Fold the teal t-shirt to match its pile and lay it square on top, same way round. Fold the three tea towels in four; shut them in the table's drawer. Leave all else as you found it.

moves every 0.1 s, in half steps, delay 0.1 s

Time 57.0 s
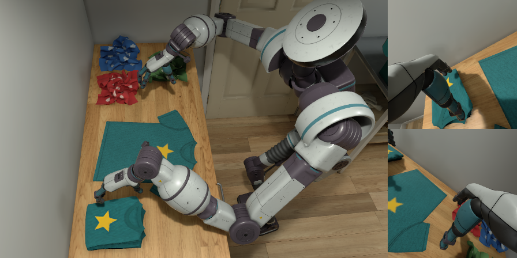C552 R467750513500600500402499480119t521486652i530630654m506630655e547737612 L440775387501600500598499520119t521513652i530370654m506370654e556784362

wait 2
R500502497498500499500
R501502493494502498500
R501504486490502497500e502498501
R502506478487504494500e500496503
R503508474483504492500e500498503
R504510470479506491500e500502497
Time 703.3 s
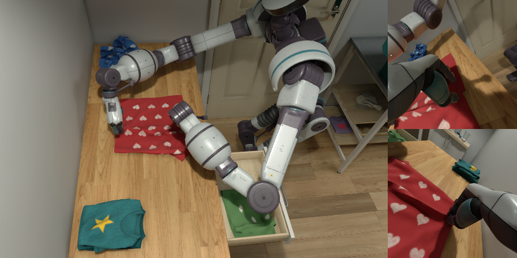C552 R423790474500600499512500401000t523546654i530562655m511561655e494752577 L495792485500600501516501401054t520479654i532406657m504403657e572762380

L499504502i499493498
Lt501501500
L500502500
L500502500
L502504501i499501500
hold
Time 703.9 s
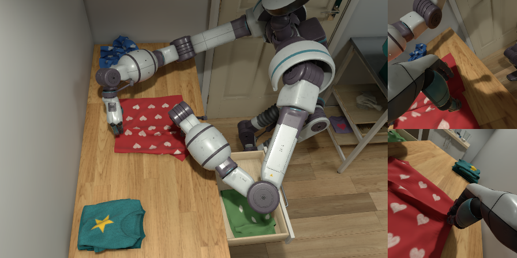C552 R423790474500600499512500401000t523546654i530562655m511561655e494752577 L495793485500600501516501401076t521490653i531394655m505394655e572762380

L500504500t500499500
hold
L500504500
hold
L499504502
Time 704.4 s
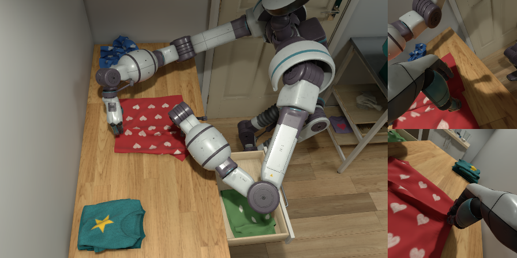C552 R423790474500600499512500401000t523546654i530562655m511561655e494752577 L495794486500600501516501401075t521490653i530394655m505394655e573762380

L499506502
L500510500
L500510500
L500510500
L500512500
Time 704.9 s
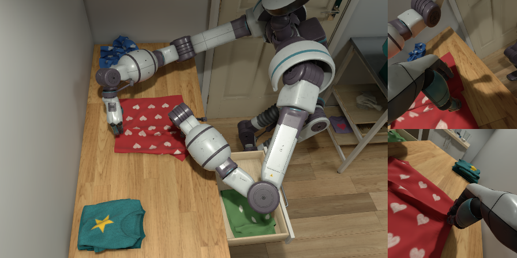C552 R423790474500600499512500401000t523546654i530562655m511561655e494752577 L495796486500600501516501401075t521490653i530394655m505394655e573763380

L500512500
L500512500
L500510500
hold
L500502500
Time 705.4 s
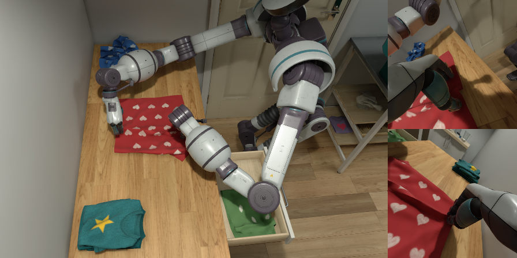C552 R423790474500600499512500401000t523546654i530562655m511561655e494752577 L495799486500600501516501401075t521490653i530394655m505394655e574764381

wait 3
L500502500
L500504500
L500506500
L500506500
L500506500
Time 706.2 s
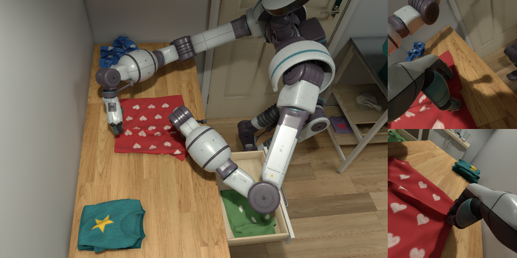C552 R423790474500600499512500401000t523546654i530562655m511561655e494752577 L495799486500600501516501401075t521490653i530394655m505394655e574764381

L500506500
L500506500
L500506500
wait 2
Lt500497500i500501499m500502499
Lt500494501i500504500m500506500
Lt500490500i500508500m500509500
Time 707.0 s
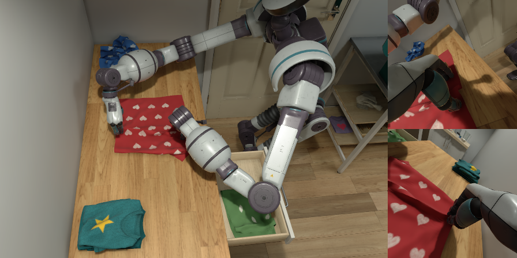C552 R423790474500600499512500401000t523546654i530562655m511561655e494752577 L495800486500600501516501401075t521490653i530395655m505395655e574764381

Lt500488500i500510500m500511500
Lt500489500i500512500m500511500
Lt500490500i500512500m500510500
Lt501490500i500505500m500505500
Lt501491500i500505500m500504500
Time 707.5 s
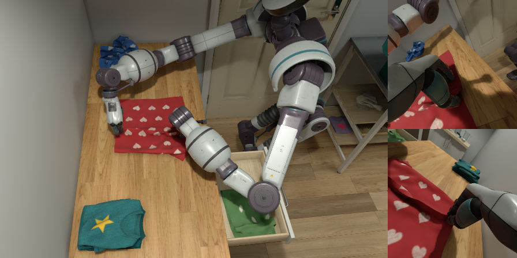C552 R423790474500600499512500401000t523546654i530562655m511561655e494752577 L495800486500600500516500401050t521479653i530408655m506410655e574764381

L500506500t501496500i500504500
Lt500496500
L502504501t501492498i500505499m500503499
Lt502479495i500512497m500507498
L500506500t503474493i500516496m501510497
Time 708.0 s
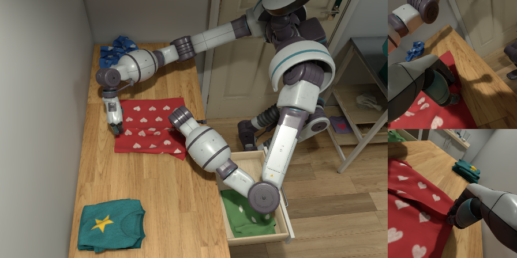C552 R423790474500600499512500401000t523546654i530562655m511561655e494752577 L495800486500600500516500401037t521472653i530414655m506414654e574764381

Lt501485497i500510498m500506499
L500502500t500498500i500502500m500503500
Lt499505502i500498501m500501501
L500504500t499507503i500497502
Lt499507503m500500501
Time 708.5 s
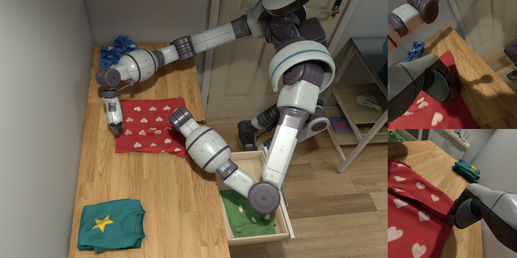C552 R423790474500600499512500401000t523546654i530562655m511561655e494752577 L495801486500600501516501401009t523454649i530426652m506423653e575764381

L500506500m500500501
Lm500501501
Lt500505501
L500506500
Lt500505502
Li500498501
L500506497
Lm500501500
hold
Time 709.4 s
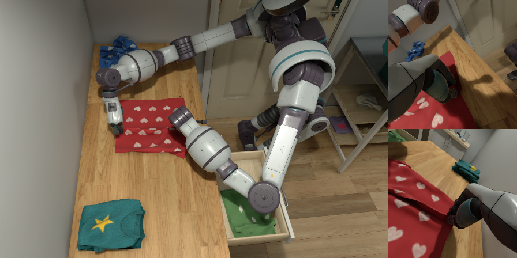C552 R423790474500600499512499401000t523546654i530562655m511561655e494752577 L495800486500600501516501401013t522458652i529424654m506424654e574764381

hold
Lt500501500i500502500m500502500
Lt501490497i500509498m500505498
L500506500t502478492i500516494m500509496
L500504500t503471488i500519492m500511495
L500504500
Li499516494
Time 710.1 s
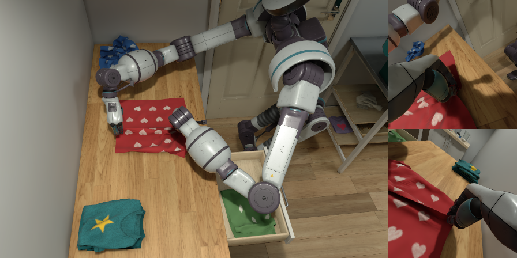C552 R423790474500600500512500401000t523546654i530562655m511561655e494752577 L495801486500600501516501401000t522450650i530431652m506433651e574765381

Lt503478491m501505499
L500504500t503477490i499518493
L500506500t503476490m501506498
Li500519492m500507497
Lt503475489
L500506500i499520492
hold
Lt503475489m501507497
hold
Lt503474489
L501506498i497520492m500508497
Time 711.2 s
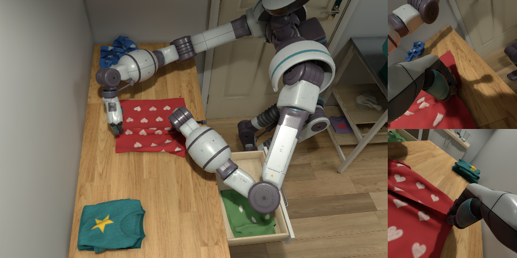C552 R423790474500600499512500401000t523546654i530562655m511561655e494752577 L495801486500600501516501401000t523449651i532431654m506435652e574765381

Lt503474488
L500506500t503473488i498521491
Li501522491m501508497
L498506499
Lt504472487m501509496
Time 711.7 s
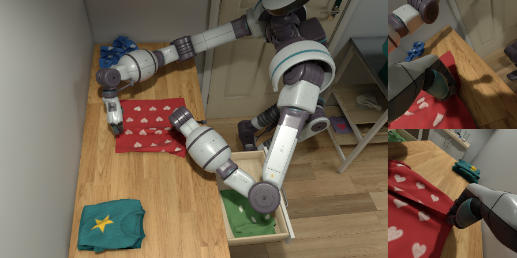C552 R423790474500600499512500401000t523546654i530562655m511561655e494752577 L495800486500600501516501401000t522449651i532432654m506435653e574765381

Lt503471487
hold
hold
R500494500 L503494500m501510495
R500488500 L501482498
R500484500 L500474500
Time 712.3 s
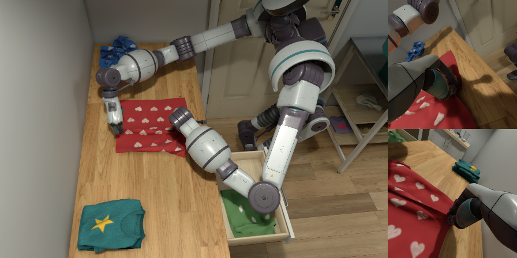C552 R423790474500600500512500401000t523546654i530562655m511561655e494752577 L495800486500600501516501401000t523448651i535434654m506436653e574764381

R500484500 L498470499i493520491
R500484500 L500470500
R500482500 L500468497i496522490
R503468497500502500500 L501458493
R503452493 L502446488t502471487
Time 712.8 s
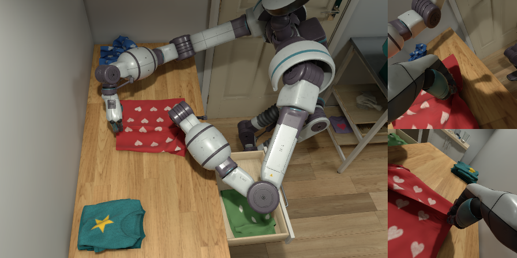C552 R423786474500600499512499401000t523546654i530562655m511561655e494751578 L495793485500600501516501401000t523448651i527431655m506437653e572762380

R503440490500504500500 L504440485499500502500
R502440488 L504438485i493521490
R502440488501504498500 L504438485498500499500m500508496
R502442488501504498500 L503440487i494522490
R502442488 L501440486i497523489
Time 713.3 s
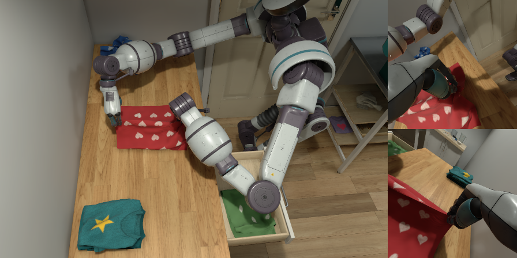C552 R424771471500600500509500400000t523546654i530562655m511561655e491745577 L496776482500600500516500401000t523447651i531432655m505439652e570756377

R502440488500502500500 L503440484i499524489
R501440486500502500500e486464492 L504440483t503471486
R502440481 L503440480
R502440478 L502440478
R503440477 L503440477
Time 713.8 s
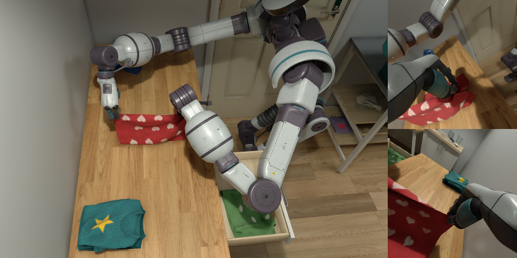C552 R425755467500600500507500400000t523546654i530562655m511561655e488737574 L497761477500600500515500401000t525447652i533432655m505439652e567749375

R503440477 L503442477
R503440477 L505442478
R502440478 L505440478
R502442478 L503444480
R501464486 L503464487
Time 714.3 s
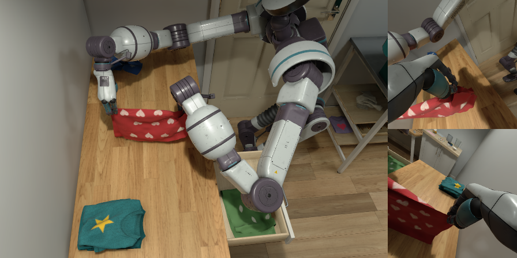C552 R426740462500600500507500400000t523546654i530562655m511561655e486728568 L497745471500600500515500401000t525447652i533432655m505439652e566742372

hold
hold
hold
hold
hold
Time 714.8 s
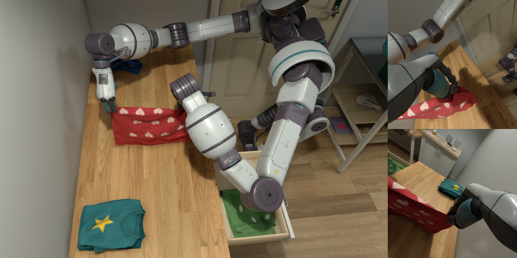C552 R426737460500600500507500400000t523546654i530562655m511561655e486725566 L498742470500600500515500401000t525447652i533432655m505439652e565740371

hold
hold
hold
hold
L500500500
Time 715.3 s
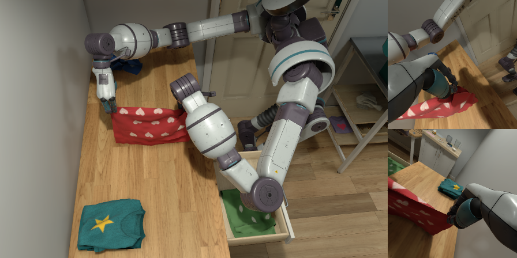C552 R426737460500600500507500400000t523546654i530562655m511561655e486725566 L498742470500600500515500401000t525447652i533432655m505439652e565740371

hold
hold
hold
hold
hold
